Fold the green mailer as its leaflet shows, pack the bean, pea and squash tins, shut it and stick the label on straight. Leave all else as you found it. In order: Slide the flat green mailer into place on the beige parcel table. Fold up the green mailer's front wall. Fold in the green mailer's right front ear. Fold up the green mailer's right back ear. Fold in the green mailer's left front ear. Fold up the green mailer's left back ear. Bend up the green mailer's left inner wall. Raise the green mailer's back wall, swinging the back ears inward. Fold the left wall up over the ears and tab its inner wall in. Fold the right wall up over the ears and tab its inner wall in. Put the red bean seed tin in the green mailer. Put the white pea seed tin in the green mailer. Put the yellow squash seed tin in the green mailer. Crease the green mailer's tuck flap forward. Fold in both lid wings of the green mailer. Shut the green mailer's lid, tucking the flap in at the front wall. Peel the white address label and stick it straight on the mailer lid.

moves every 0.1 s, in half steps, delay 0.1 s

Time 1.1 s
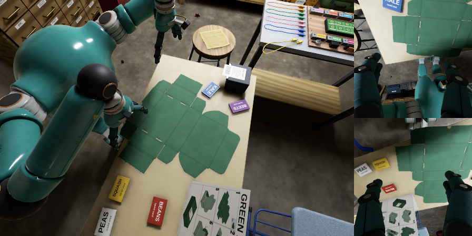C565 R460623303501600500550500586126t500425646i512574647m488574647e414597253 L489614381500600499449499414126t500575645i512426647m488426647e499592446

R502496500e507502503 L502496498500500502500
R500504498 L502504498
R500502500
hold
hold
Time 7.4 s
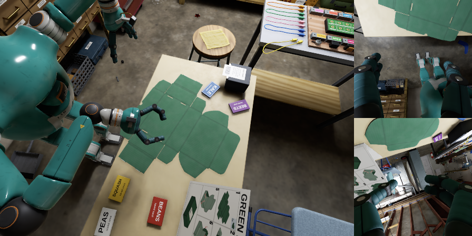C565 R487638309596528499510467594049t500463637i512529631m488529631e404619239 L447621386503600492463494407126t500575645i512426647m488426647e425592457

R517508480508480458500t500508496i500497499m500497499e462548463 L527520480495512497500
R508508478502478461500t500506503i500491497m500491497 L528522478497512496500
R501506475499474464500t500496503i500500501m500500501 L530522478497514496500
R495506474494470469500t500499497i500502501m500502501 L530522478495514495500
R488508480488466472500t500500495 L532524475495514495500
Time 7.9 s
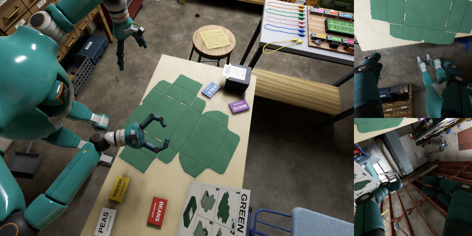C565 R489640304598495522478467592041t500468633i512526630m488526630e391630229 L455627380505599488451492413126t500575645i512426647m488426647e429595453

R482506489482462479500 L532524475495516495500
R479508496477458484500t500501499i500499499m500499499 L534526475495516495500
R476510501474456491500t500501500i500501500m500501500e457504476 L534526475495516495500
R473516507471456500500e460520481 L533526473495516493500
R476514511471462506500i500501500m500501500e466548492 L530522478495514493500
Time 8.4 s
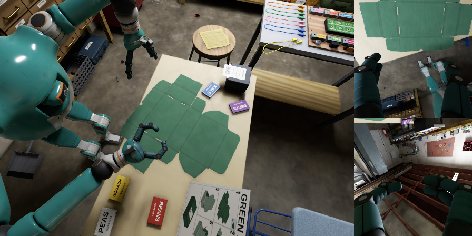C565 R483642304581492558442489581040t500471629i512528630m488528630e379633222 L464634373508598482439491422126t500575645i512426647m488426647e433600449

R481518506472470512500e472576503 L527520480495512495500
R484514501474476511500 L525516483495512497500
R480514502471474516500 L529520480497514495500e510508488
R476512505466472523500 L534522475496514493500
R476514505461474530500 L537528472495516493500
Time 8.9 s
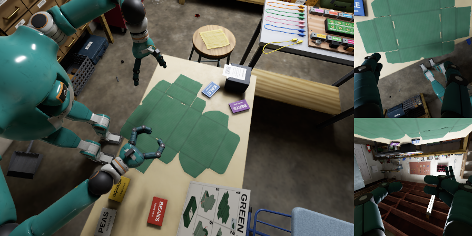C565 R478646304566517574425499567040t500471629i512528630m488528630e375644222 L471639368510597478430491429126t500575645i512426647m488426647e435602447

R478518504460480534500 L539532470495518493500e515532483
R478512504460488536500 L539528472494518491500
R477512507463494538500 L537528472494516491500
R476510515462496536500 L537526472494516491500
R474516523462500536500 L537528472496516491500
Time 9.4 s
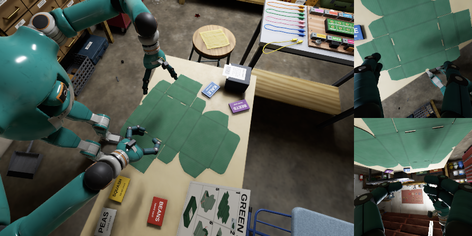C565 R470652306541564565418495557040t500471629i512528630m488528630e386624224 L482647359513595471418494443126t500575645i512426647m488426647e440610440

R469516531462502534500 L537528472496516491500
R466518533461502532500 L535528473496516493500
R463520538461504528500 L535526473496516491500
R459520539460504526500 L533524473496516491500
R456520535460504522500 L532524477496514491500
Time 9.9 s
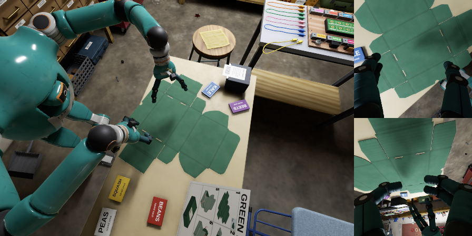C565 R460657314521591536421494561040t500471629i512528630m488528630e400614236 L492654352515593466410499456126t500575645i512426647m488426647e443615433

R455520531457504519500 L532522477496512493500
R456518527456504515500 L528522478496512493500
R459514520457506510500e539462562 L526520478496512493500
R462510512458506504500e533458563 L525518483496510493500
R467506507460504502500e528464560 L521514484497508495500
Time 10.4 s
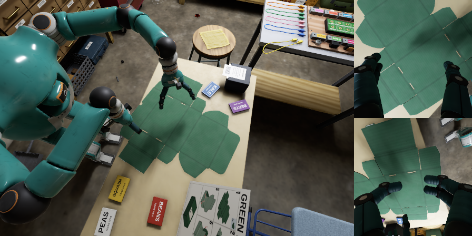C565 R449662319511599496424511565040t500471629i512528630m488528630e412605253 L500660346518591461406504466126t500575645i512426647m488426647e445618427

R478504502472504501500 L514512489499506496500
R492500502488502500500
hold
hold
R500508500 L500516500
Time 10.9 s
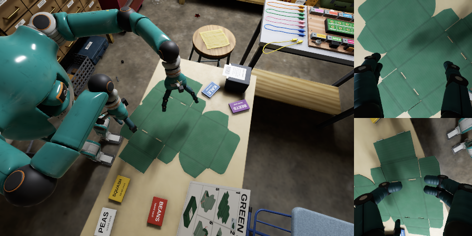C565 R446662319511598483425519564040t500471629i512528630m488528630e414602258 L502661345518590461405506469126t500575645i512426647m488426647e445619426

R500514500 L502534500498500502500
R500516500 L504564497499502504500
R500514500 L505584497499502504500
R500514500 L504590497
R500514500 L502578498498500502500
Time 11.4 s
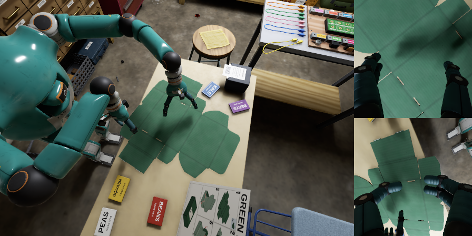C565 R446666319511598483425519564040t500471629i512528630m488528630e415604258 L503678344515590460405503470126t500575645i512426647m488426647e445628424

R498514500 L500556498
R498514500 L500540498
R500514500 L500526500
R502516500 L500532502
R504516499 L501532504503494504500m500502501
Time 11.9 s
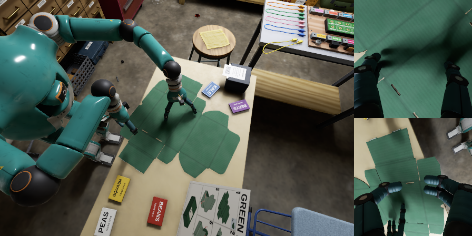C565 R445669319511598483425519564040t500471629i512528630m488528630e415606258 L503685344516590459405503469126t500576645i512426647m488425646e444632424

R504516499 L499534506503488504500
R504516499 L500532508503482504500t500498501
R502514502 L500532508501476504500t500496502m500503501
R502514502 L500530510503472504500t500495502m500504502
R504514499 L498530511503470505500t500493503m500505502
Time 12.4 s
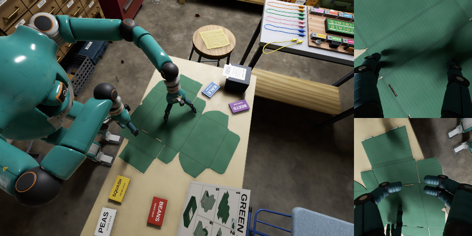C565 R445673319511598484425519564040t500471629i512528630m488528630e415609258 L503686343522589461410504457126t500581643i512426647m488422645e444632425

R504514499 L496530503501472506500t500491504
R502514500 L497528496501472504500t500490504m500509503
R502514500 L496528491503476504500t500489505m500511505
R502514500 L497528484503480504500t500487505m500513505
R504516499 L495528476503484504500t500487505m500515506
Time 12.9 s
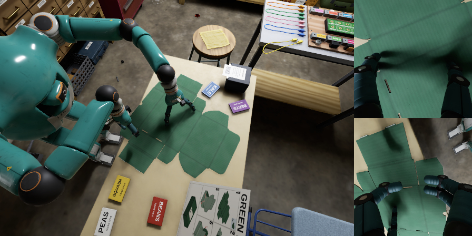C565 R445677320511598484425519564040t500471629i512528630m488528630e416611258 L503686342526590465418502442126t500580643i512426647m488418643e444632423

R502516500 L495528473502488502500t500486505m500518507
R502516500500498500500 L496528468502492500500t500486505m500520508
R502516498 L496528468m500522508
R504516497 L498530470m500523508
R504514497 L497530472t500488505m500525509
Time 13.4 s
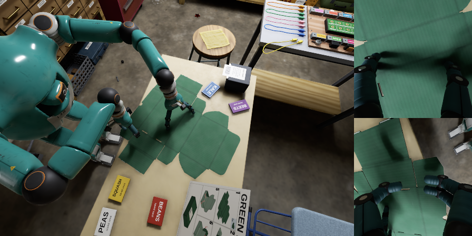C565 R445681320511598483425519563040t500471629i512528630m488528630e416613258 L502686336527590466421500438126t500576645i512426647m488417643e445632418

L497530482504500499500m500528509
Lt500487505m500529510
Lm500531510
L496530491m500533510
Lm500534510
Lt500486504m500536510
R505502497 Lm500538510
R507504496 Lm500539510
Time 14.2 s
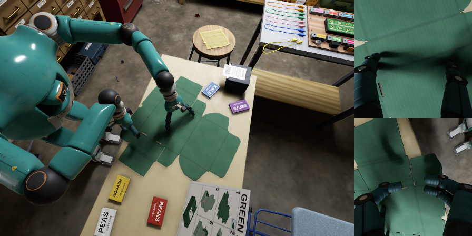C565 R445682319511598483425519563040t500471629i512528630m488528630e416614258 L503686335528590466421501438126t500577645i512426647m488418643e445632417

R505504497 Lt500485505m500541510
Lm500542510
Lt500484505m500544510
Lm500545510
R500502490 L496520491t500483506m500547510
R497502476498500502500 L497506496t500482506m500548510
R491504457496498503500 L503488505m500548509
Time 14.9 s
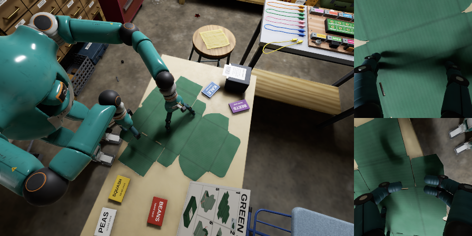C565 R445682317511598483425519563040t500471629i512528630m488528630e415614256 L503685335528590467421502438123t500569648i512426647m488431648e446631417

R486504438495496503500 L510476520499502504500
R481506426495496505500e468488449 L522472540495502507500t500507498m500523502
R481506422495496505500 L537478564493502507500t500513496m500490499
R484512438495496503500 L544490577495504507500t500513496m500469496
R491524465496498503500 L546496577495504507500m500466494
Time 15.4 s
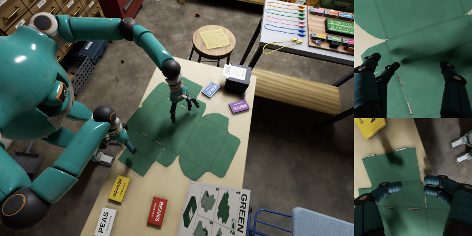C565 R441684299509597479422520559040t500471629i512528630m488528630e407612244 L510679348524590464420497440116t500572647i512426647m488452653e445628423

R497530486 L537506562495504505500m500475494
R499528496 L521522537
R500518500 L509528515m500494498
L502526502
Rm500500501 L500520500
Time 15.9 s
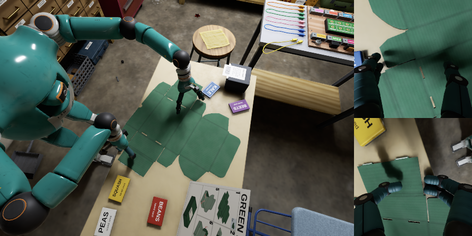C565 R441689298508597479422519559040t500471629i512528630m488528630e406615243 L515684357521590462419494442126t500575646i512426647m488427647e444631425

hold
L500508500500500502500
Rm500501502
R502504500
R504504497 L496506499
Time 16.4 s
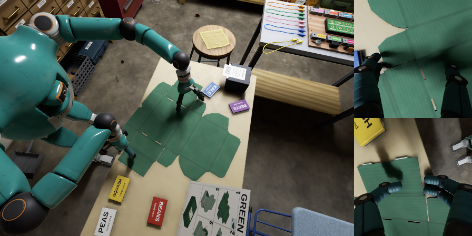C565 R441689298508597479422519559040t500471629i512528630m488527630e406615243 L515684356521590462419495442126t500575646i512426647m488426647e444631425

R507504495m500501502 L489504496
R514504487 L487504498
R520504476500496500500 L488504500m500503501
R526504466500494500500 L491502504
R528504464498494498500m500500502 L491502504m500504501
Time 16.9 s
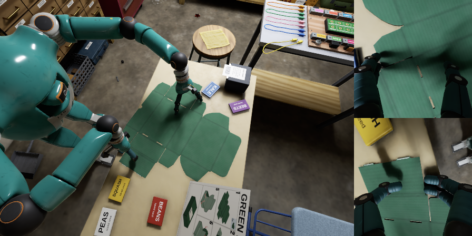C565 R444689294508598480420518557040t500471629i512528630m488528630e405615241 L512684357521590462419495442126t500575646i512426647m488424646e444631428

R531504461498494498500 L489504506m500504501
R533504461498492500500 L489504506
R533506463498492500500 L489504506m500504502
R533506463498492498500 L489504506m500504502
R534506465498494498500 L489504506m500505502
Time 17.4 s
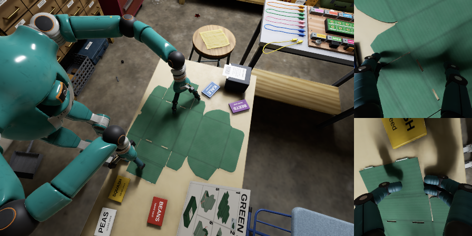C565 R452689285509598480416519551040t500471629i512528630m488528631e402614238 L510684358521590462419495442126t500575646i512426647m488424646e443631431

R535506469500494498500 L489504506
R531506471500494500500 L489504506
R527506472498494500500 L489504504m500505502
R522504475498494498500m500499501 L488504500
R515504475498496498500e498492498 L485504497
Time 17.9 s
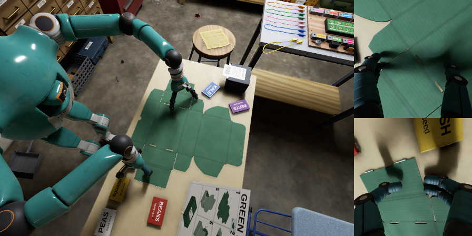C565 R459689278510598481413518546040t500471629i512528630m488528631e401615237 L507684359521590462419495442126t500575646i512426647m488425646e442631434

R511506473498498498500e495494495 L484504493
R505504475498498498500 L484504489
R497506476 L483504487m500506503
R493504477500498500500m500501501 L482502483m500507503
R493504483 L485502487m500508503
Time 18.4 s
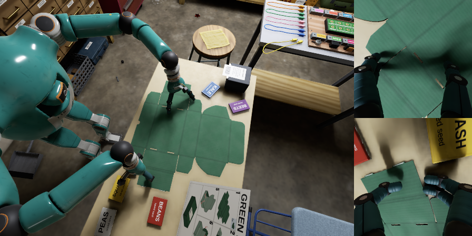C565 R460689272511597481413519545039t500471629i512528630m488526630e399614235 L503684357521590463419495441126t500575646i512426647m488424646e441631436

R496504491m500502501
Rm500503501 L497504496m500508503
hold
hold
R495490503m500504502 L501488496m500508503
R491478514 L504476487500498500500
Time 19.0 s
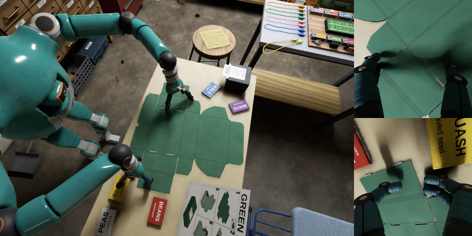C565 R459688271511598481412519544040t500471629i512528630m488528631e398613234 L502684356521590463419495441126t500575646i512426647m488428647e441631435

R489472545500504498500m500501500 L506478450503496495500
R482476575502508498500m500499499 L504494416506494491500m500497499
R479488598504512497500 L503508402508492488500m500494498
R474498607504514499500e545500550 L503516412508492490500
R473502613504516499500 L501524445505496493500
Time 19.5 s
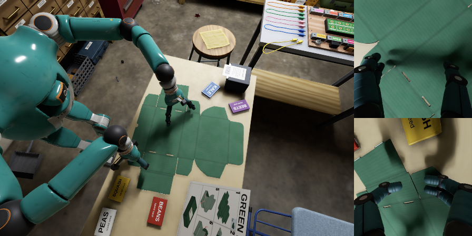C565 R454684291511598481417520552040t500471629i512528630m488528631e405612241 L503683337529591469422503437126t500575646i512426647m488428648e446630418

R473502611505516497500 L502530479501498496500m500498499
R473504609505514497500 L502530498
R477504598504512497500 L498532498
R486516566504508499500 L498532498
R496528531502506500500
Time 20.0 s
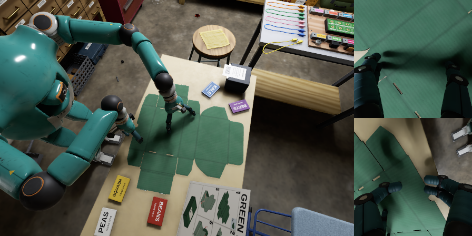C565 R447685317512598483424520562040t500471629i512528630m488528631e415615257 L503685334530590467423503436126t500577645i512426647m488425646e445631416

R500530508 Lt500497501m500501500
R502522502
Lm500502501
R504506497 Lt500497501m500503501
hold
Lt500497501
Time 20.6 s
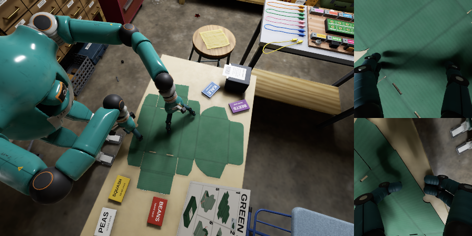C565 R447689319512598484425519563040t500471629i512528630m488527630e416618258 L503685334530590467423503436126t500576645i512426647m488424646e445632416

Lt500496502m500504502
R507504493
R512504487m500501502 Lm500505502
R517504482 Lm500505502
R518504478 Lt500495502
R518506478 Lm500506502
